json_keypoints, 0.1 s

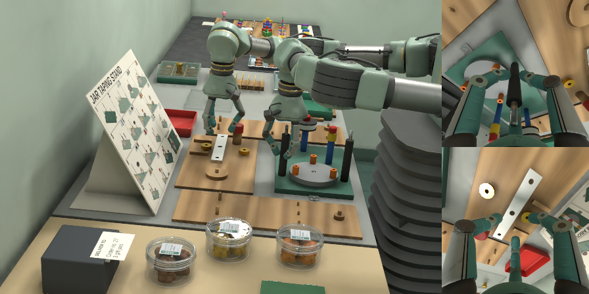R 629 -203 857, 0 0 -100, 100 -9 0, 51, tips 0 -34 146, 29 17 147, -29 17 147. L 466 -49 859, 0 0 -100, 99 -11 0, 18, tips 0 16 147, 16 -9 146, -14 -8 146. Base. Camera 651 1430 1462, -2 -93 -38, -100 0 6
{"right": {"points": [628.9, -203.7, 976.7, 593.7, -200.0, 856.6, 664.5, -206.6, 856.7], "thumb": [0.0, -33.7, 146.3], "index": [29.0, 16.9, 146.8], "middle": [-28.7, 16.9, 146.8]}, "left": {"points": [465.3, -48.8, 979.5, 484.4, -50.8, 859.5, 446.7, -46.6, 859.5], "thumb": [0.0, 16.1, 146.6], "index": [15.8, -8.8, 146.2], "middle": [-14.5, -8.4, 146.2]}, "base": [0.0, 0.0, 0.000]}

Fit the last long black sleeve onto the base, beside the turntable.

{"right": {"points": [629.0, -203.8, 976.6, 593.6, -200.1, 856.5, 664.7, -206.7, 856.6], "thumb": [0.0, -33.9, 146.3], "index": [29.2, 17.2, 146.7], "middle": [-28.7, 17.1, 146.7]}, "left": {"points": [465.4, -49.0, 994.2, 487.9, -51.4, 874.2, 443.2, -46.4, 874.1], "thumb": [0.0, 20.7, 146.6], "index": [18.1, -10.4, 146.3], "middle": [-16.9, -10.0, 146.3]}}
